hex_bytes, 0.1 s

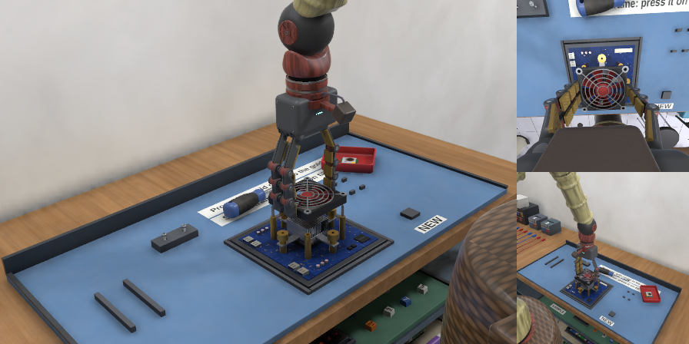R 60 487 915, 0 100 0, 75 0 66, 91. Camera 596, -2 43 90, 100 4 0

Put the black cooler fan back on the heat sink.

801803825800800800618
